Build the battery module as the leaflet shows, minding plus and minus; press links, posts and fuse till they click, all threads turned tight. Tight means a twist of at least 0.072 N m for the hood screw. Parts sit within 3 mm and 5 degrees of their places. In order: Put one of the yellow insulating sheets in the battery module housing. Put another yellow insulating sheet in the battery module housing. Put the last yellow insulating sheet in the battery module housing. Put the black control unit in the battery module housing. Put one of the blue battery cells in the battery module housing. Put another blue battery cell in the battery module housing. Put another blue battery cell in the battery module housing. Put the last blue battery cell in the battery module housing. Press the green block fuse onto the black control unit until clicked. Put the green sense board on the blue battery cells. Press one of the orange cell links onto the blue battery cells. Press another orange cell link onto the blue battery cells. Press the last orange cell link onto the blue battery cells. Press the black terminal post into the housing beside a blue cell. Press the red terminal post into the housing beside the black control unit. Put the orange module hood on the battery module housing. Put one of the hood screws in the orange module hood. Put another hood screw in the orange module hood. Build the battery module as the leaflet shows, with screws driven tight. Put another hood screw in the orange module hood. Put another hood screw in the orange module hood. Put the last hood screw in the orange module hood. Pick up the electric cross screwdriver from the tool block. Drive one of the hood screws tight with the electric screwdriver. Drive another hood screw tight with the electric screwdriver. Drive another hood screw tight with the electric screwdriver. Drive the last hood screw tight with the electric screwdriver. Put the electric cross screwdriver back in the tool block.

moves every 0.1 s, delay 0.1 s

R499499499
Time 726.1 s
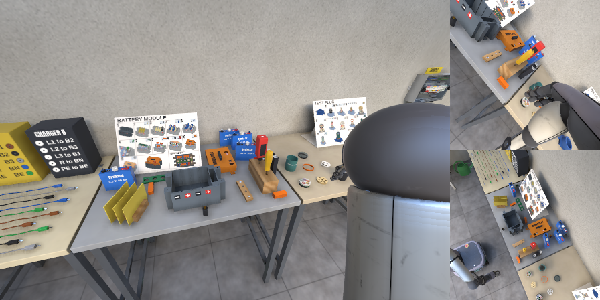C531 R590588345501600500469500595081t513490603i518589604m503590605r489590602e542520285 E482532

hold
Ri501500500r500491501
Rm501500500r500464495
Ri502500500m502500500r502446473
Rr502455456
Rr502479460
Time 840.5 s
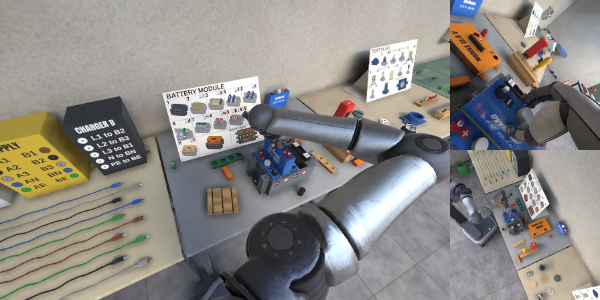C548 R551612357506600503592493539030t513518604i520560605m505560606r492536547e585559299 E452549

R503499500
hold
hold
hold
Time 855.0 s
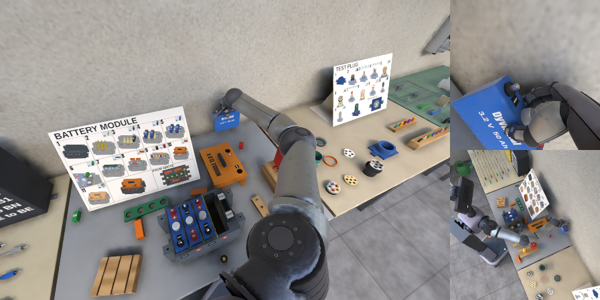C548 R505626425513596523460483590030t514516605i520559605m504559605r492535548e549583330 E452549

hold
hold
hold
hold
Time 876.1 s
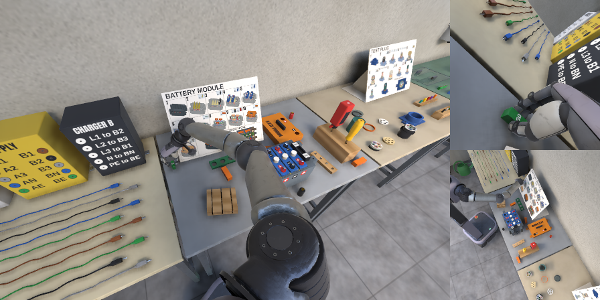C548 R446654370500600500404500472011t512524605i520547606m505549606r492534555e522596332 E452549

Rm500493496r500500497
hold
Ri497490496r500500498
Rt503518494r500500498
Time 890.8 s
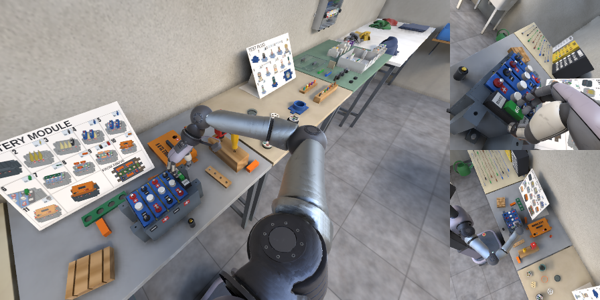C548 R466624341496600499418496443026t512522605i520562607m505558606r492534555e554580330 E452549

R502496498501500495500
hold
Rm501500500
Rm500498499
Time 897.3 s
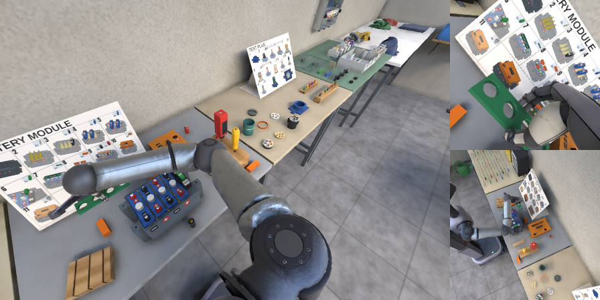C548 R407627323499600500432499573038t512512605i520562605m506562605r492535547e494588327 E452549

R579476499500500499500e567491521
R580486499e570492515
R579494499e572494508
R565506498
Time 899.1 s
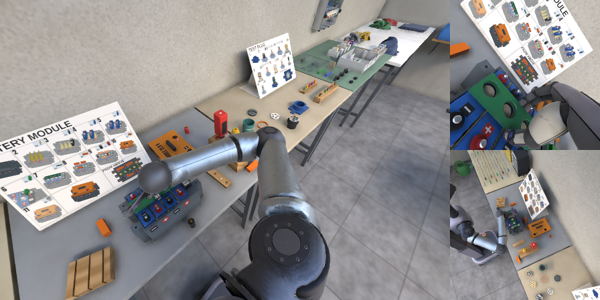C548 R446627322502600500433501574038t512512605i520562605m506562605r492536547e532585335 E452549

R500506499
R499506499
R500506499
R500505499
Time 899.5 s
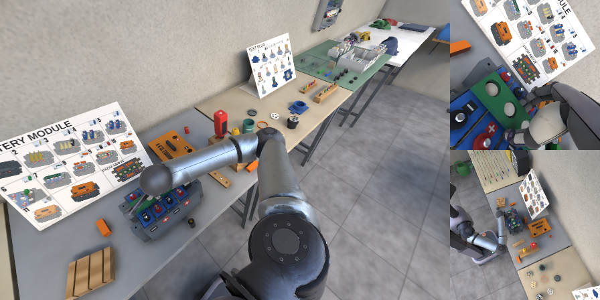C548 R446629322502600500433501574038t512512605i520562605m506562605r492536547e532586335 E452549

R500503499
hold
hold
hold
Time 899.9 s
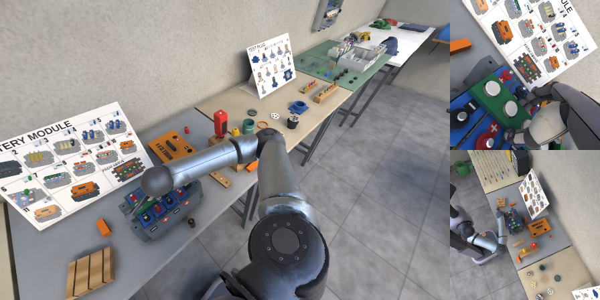C548 R447630322502600501433501574038t512512605i520562605m506562605r492536547e532587335 E452549

hold
R500500499
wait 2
R500501499t500506499i500497500m500497499
Rt500499500i500499500m500499500
Rt500498500i500502500m500502500
Rt500497500i500503500m500503500
Rt500497500i500505500m500505500
Rt500496500i500507500m500508500r500499502
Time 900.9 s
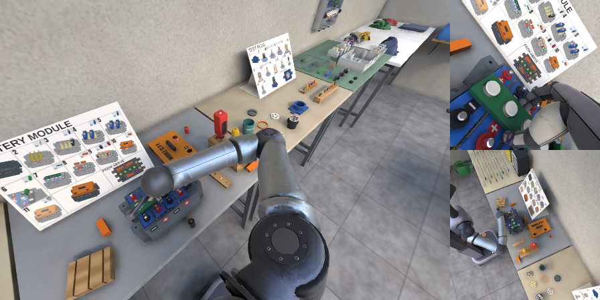C548 R446630322501600501433500574042t512509605i520563605m506564605r492536547e532587335 E452549

Rt500499500i500508500m500508500r500499504
Ri500508500m500507500r500499504
Ri500506500m500505500r500499505
Ri500505500r500499505
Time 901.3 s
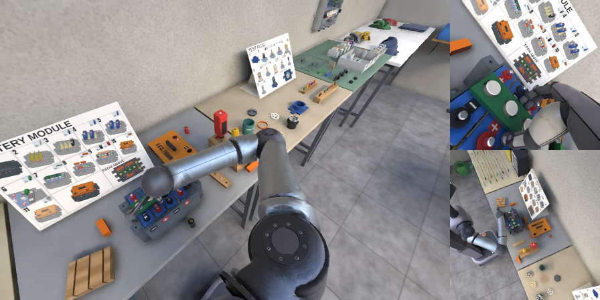C548 R447630322501600501432500574051t512507605i520571605m506571605r492535550e532587335 E452549

Rm499503501
Ri500501501m499502501
Rm499501501r500500501
Ri500497500
Ri500496500m500500501
R500501499
R500499499m500500501
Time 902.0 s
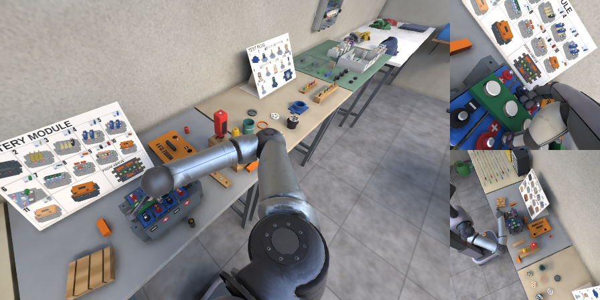C548 R446630322501600501432500574052t512508605i520572605m505573605r492534555e532587335 E452549

R500488499m500499500
R502474502500502499500t500499500i500501500m501500500e501492502
R511459511500507500500m500500499e508486501
R522451523500514500500t500497500i500503500m500502500e517482500
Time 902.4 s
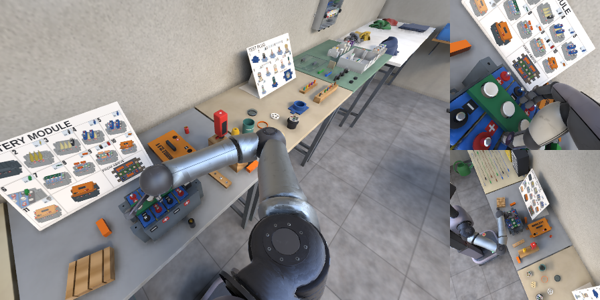C548 R447627322502600501433501574051t512507605i520571606m505572606r492534555e532585335 E452549

R536458537500523500500
R546469547500529500500t500496500i500504500m500503500
R553479552501533500500
R557483552501534500500t500496500i500504500m500504500
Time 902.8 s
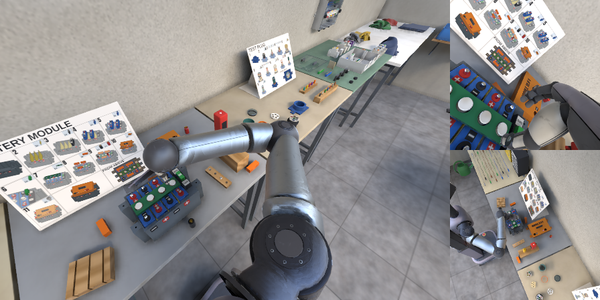C548 R457613333502600500451501587057t512505605i520574606m505574606r492534555e540579334 E452549

R560485550501535500500
R563485546501535500500t501497500i500503500m500504500
R566486541501536500500m500502500
R569485536501536500500t500497500i500503500m500503500
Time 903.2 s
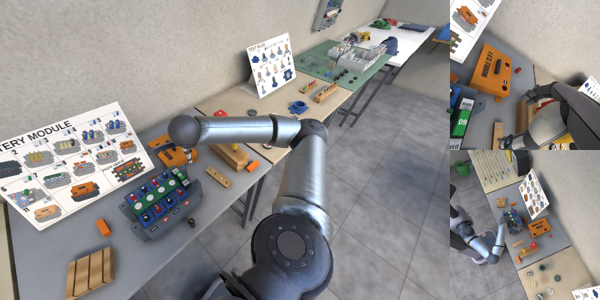C548 R477608350501600500489500599064t512501605i520578606m505578606r492534555e555575330 E452549

R572486529500535500500
R575487523500534500500t500497500i500503500m500503500
R576494517500533500500t500498500
R575505512500532500500t500498500i500502500m500502500e535491467
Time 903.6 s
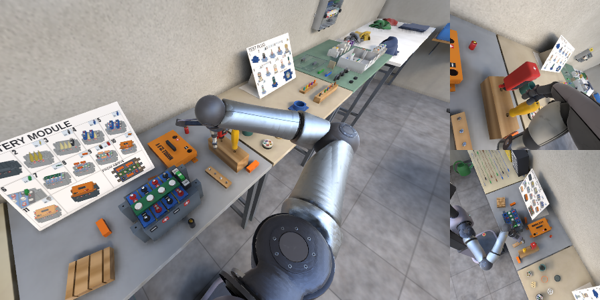C548 R501603361500600500530500596070t512498605i520581606m505581606r492534555e567572322 E452549

R567525509500529500500e531490469
R556544507501524500500t500499500i500501500m500501500
R541561506501518500500t500499500
R529571504500513499500
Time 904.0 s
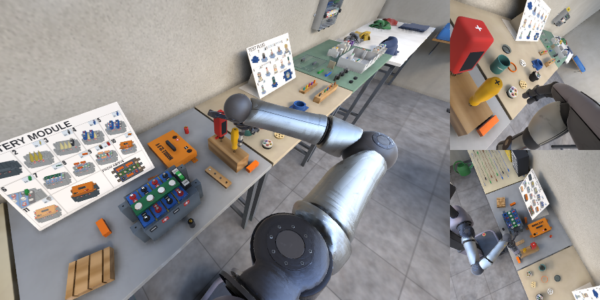C548 R524610365500600500560500580074t512496605i520583606m505583606r492534555e578569312 E452549

R518576502500508499500
R511575501500505500500
R505565500
R502550499
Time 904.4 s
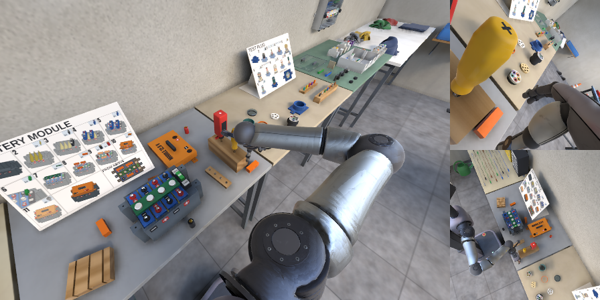C548 R533634366500600500570500572076t512495605i520583606m505583606r492534555e579570311 E452549

R501530499
R500514499
hold
R499500499
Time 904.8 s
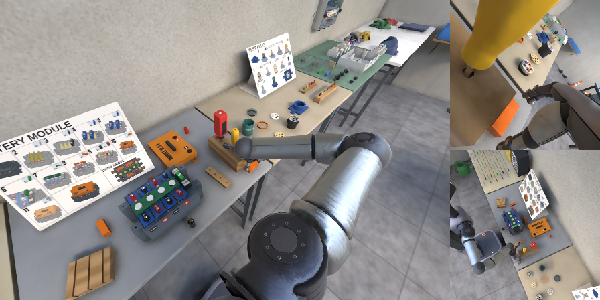C548 R534648366500600500570500571076t512495605i520583606m505583606r492534555e576571314 E452549

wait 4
R498498500
hold
hold
hold
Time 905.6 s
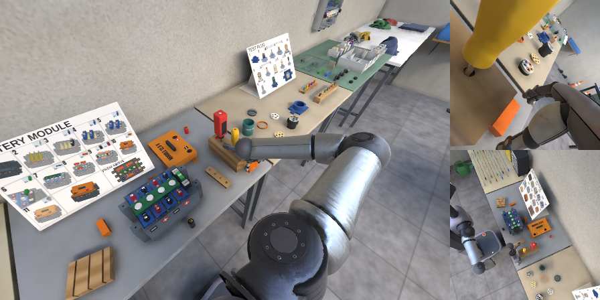C548 R534648367500600500570500571076t512495605i520583606m505583606r492534555e576572314 E452549

hold
R499509503500502499500
R499517506500503499500
R499523506
R499521504
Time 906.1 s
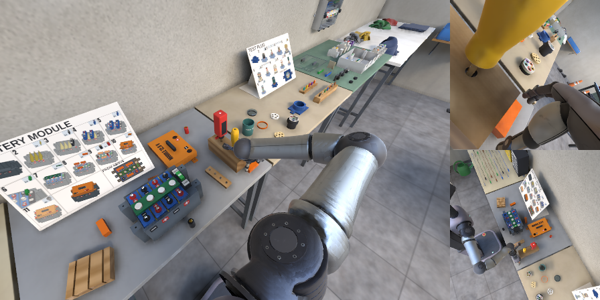C548 R533650368500600500571500570076t512495605i520583606m505583606r492534555e574573316 E452549

R500514501500501500500
hold
hold
Rt500504500i500497500m500497500
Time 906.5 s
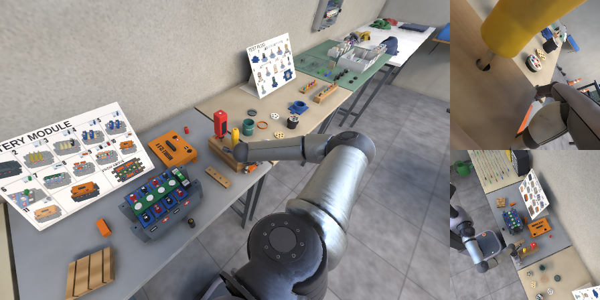C548 R534656369501600500572500569076t512495605i520583606m505583606r492534555e572574318 E452549

Rt500505500i500496500m500496500
Rm500496500
Rt500504500i500497500m500496500
Rt500504500i500497500m500496500
Rt500504500i500497500m500495500
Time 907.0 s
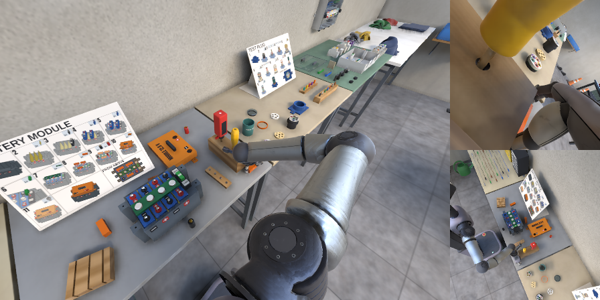C548 R534656369500600500572500569066t512500605i520579606m505579606r492534555e572574318 E452549

Rt500504500i500497500m500495500
Rt500504500i500497500m500495500
Rt500499500i500497500m500501500
Ri500501500
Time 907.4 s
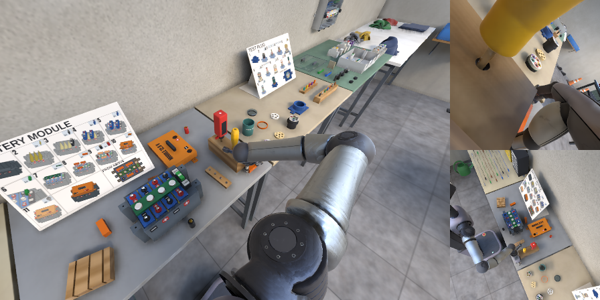C548 R534656369500600500572500569060t513503604i520575606m505575606r492534555e572574318 E452549

Rt500508500i500498500m500496499
Rt501517500i500495500m500492499r500500498
Rt501523498i499490500m500489498
Rt501521498r500500497
Ri499489500m500488498
Rr500500498
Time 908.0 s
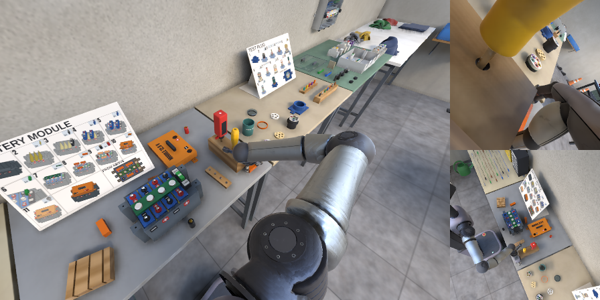C548 R534656369500600500572500569057t513506605i520575606m505575605r492534553e572574318 E452549

Rr500500498
Rr500500498
hold
Ri500490500r500500498
hold
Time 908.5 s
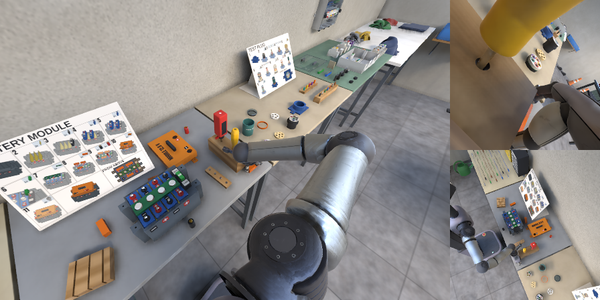C548 R534656369500600500572500569057t513505605i520574606m506574605r492534549e572574318 E452549

hold
Rt500520498r500501498
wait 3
Rr500501500
hold
R499496499
R499483499
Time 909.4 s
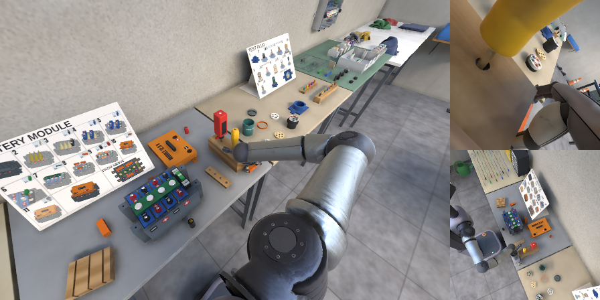C548 R534656369500600500572500569057t512505605i520574606m506574605r492536547e572574318 E452549

R497467498
R494448495
R488436489
R480433481
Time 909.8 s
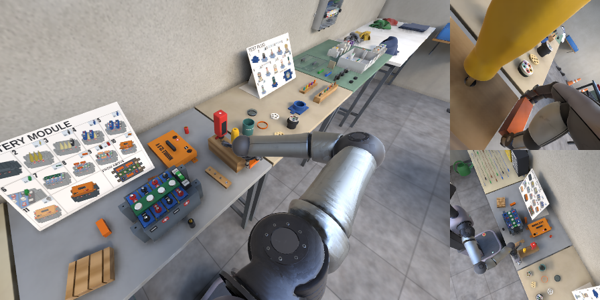C548 R532645368500600500572500569057t512505605i520574606m506574605r492536547e575573315 E452549

R471437473
R461449464
R456463460t502520498i499490500m499489499
R460478465
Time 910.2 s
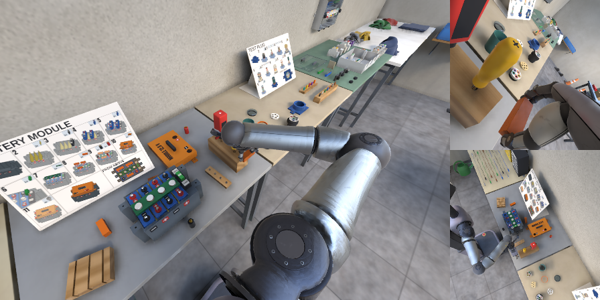C548 R524626361500600500573500569057t512505605i520574606m506574605r492536547e576572314 E452549

R468489473
R475495480e482506516
R478498482
R478498483e483503513
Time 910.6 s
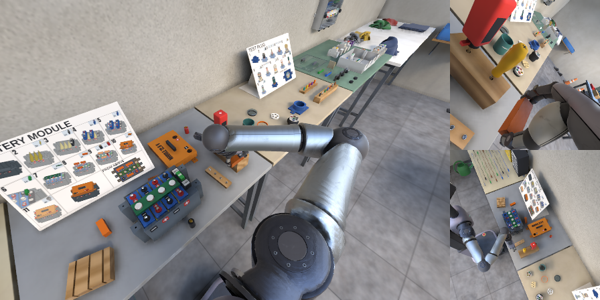C548 R512620350500600500572500569057t513505605i520574606m505574605r492536547e570573320 E452549

R475498482
R462496476
R447496471e439446526
R434494468500501499500e418426524
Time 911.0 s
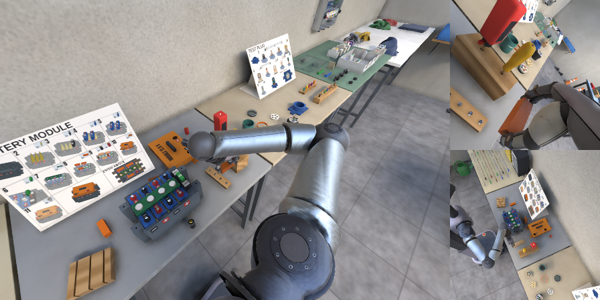C548 R503622343500600499572501569057t513505605i520574606m505574605r492536547e562574325 E452548

R425490469e397406513
R422484472e388403499
R423484477e394423484
R424490478502503499500e407455477
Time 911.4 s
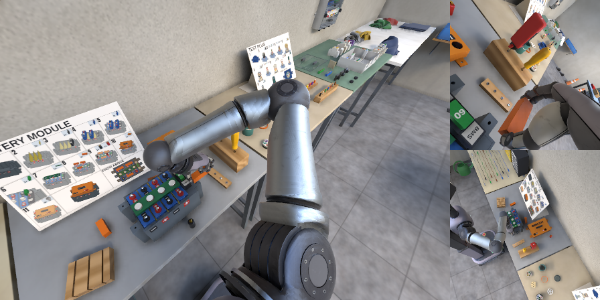C548 R479619334501600499572500569057t513505604i520574606m505574605r492536547e535551332 E452549

R425494481t500520498m500489499
R424495482
R424497483
R426501484e434507469
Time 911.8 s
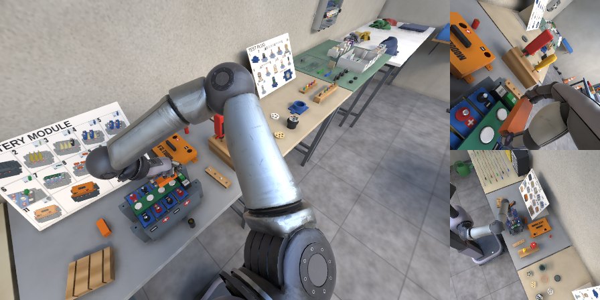C548 R454617328501600500573499568057t513505604i520574606m505574605r492536547e505540324 E452549

R434508487500500501500
R454517491
R474522495
R491518498
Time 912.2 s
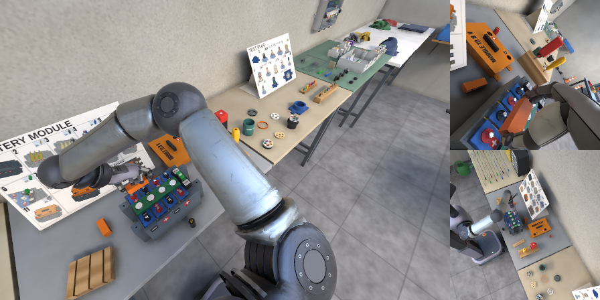C548 R434620325501600500574499568057t513505604i520574606m505574605r492536547e485544315 E452549

hold
hold
hold
hold
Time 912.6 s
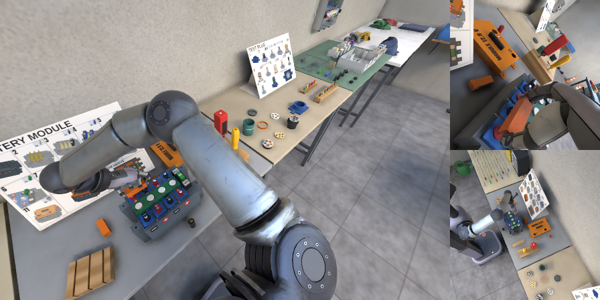C548 R432624324501600500573499568057t513505604i520574606m505574605r492536547e481547314 E452549

R500499499
hold
hold
R501499499
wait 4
R500500498
R500502498499500500500
R500504498499499500500
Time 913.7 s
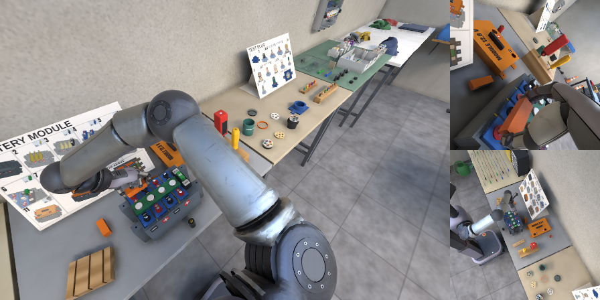C548 R432624324501600500573500568057t513505604i520574606m505574605r492536547e482547314 E452549

R500505499t499520498
R500505499
R500505499
R500505499
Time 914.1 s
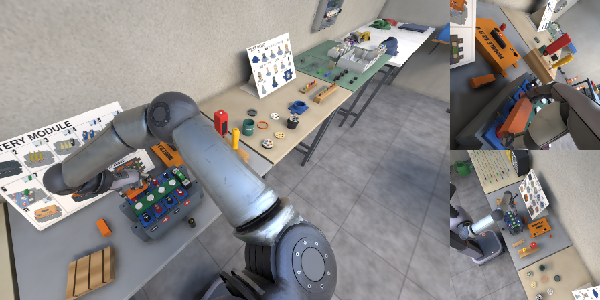C548 R432626324501600499573500569057t511505604i520574606m505574605r492536547e481548314 E452549

R500505499
R501506499
R501505499
R501504499t502521499i499491500
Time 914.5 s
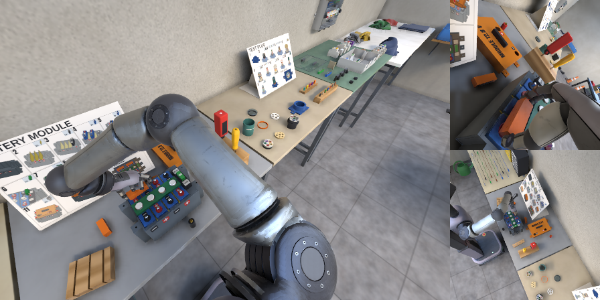C548 R432628324501600499573500569057t511505604i520574606m505574605r492536547e481549314 E452549

hold
hold
hold
hold
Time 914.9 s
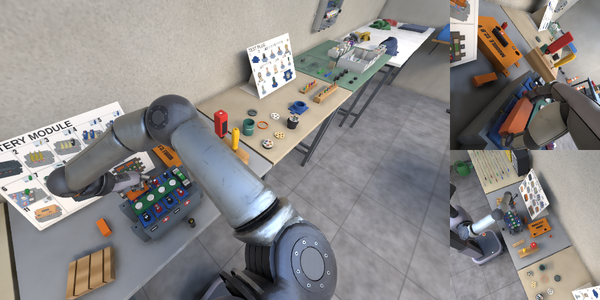C548 R432628324500600499573500569057t512505605i520574606m505574605r492536547e480549314 E452549

R501502499t503534494i499485499m500483497
R501503499t504543489i499480498m500479495
R501504499t504543488i499479498m500478495
R501506499t504544488m499478495
R501507499i498479497
R501508499e499508503
R501509499e499507502
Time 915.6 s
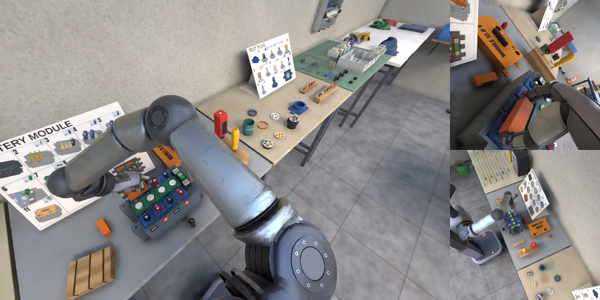C548 R432629324500600500573500569055t512505605i520573606m506574605r492536547e480549314 E452549

R501510500e499507502
R501511499e498507501
R501512499
R501513499
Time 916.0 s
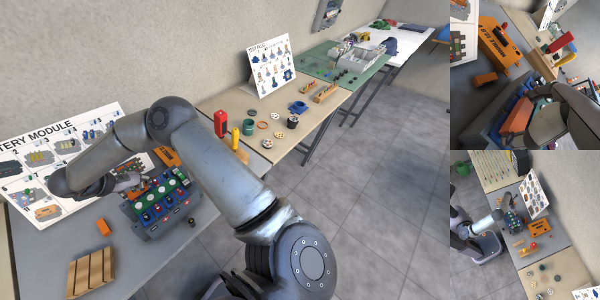C548 R431629325500600500573500569055t512505605i520573605m505573605r492536547e480550315 E452549

R501514499
R501516499
R501516499
R501515500
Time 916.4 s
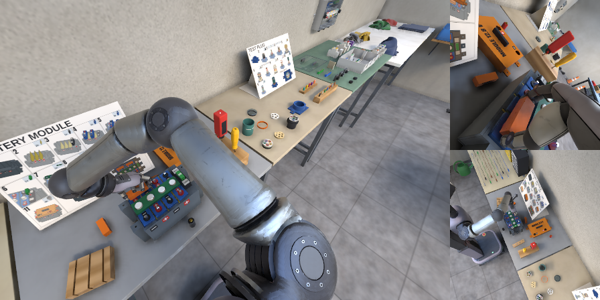C548 R431630325500600500573500569056t512505605i520573605m505573605r492536547e479551315 E452549

hold
hold
R501509499
R501504499
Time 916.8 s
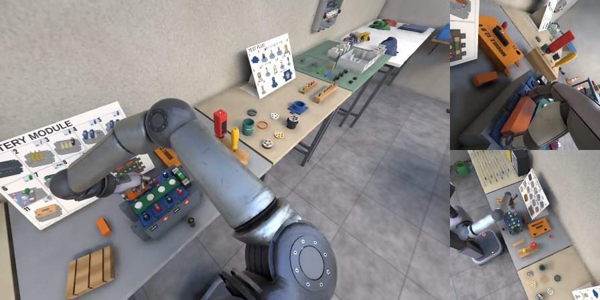C548 R431630325500600501573499569056t512504605i519573605m505573605r492536547e479551315 E452549

R501500499
R501496499
R501496499
hold
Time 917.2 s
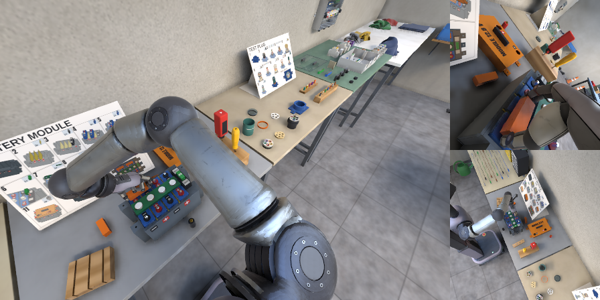C548 R432629324501600500573500569056t512504605i519573605m505573605r492536547e480550314 E452549

hold
R501498499
R501499499t503535493i499485499m500484497
Rt501512500i500495500m500494500
Rt500499500i500501500m500501500
Rt500498500i500502500m500502500
Rt500497500i500503500m500503500
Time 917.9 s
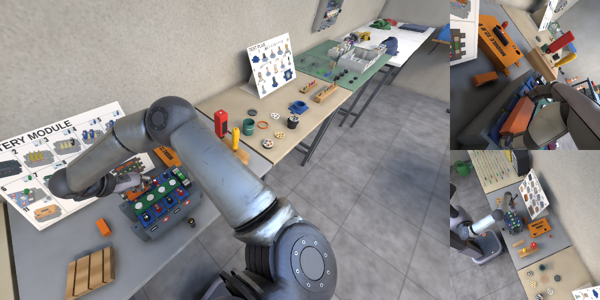C548 R432629324501600500573500569059t512502605i520574605m505574605r492536547e480550314 E452549

Rt500497500i500504500m500504500
Rt500495500i500506500m500505500r500499504
Rt500497500i500504500r500498505
Rt500499500r500498506
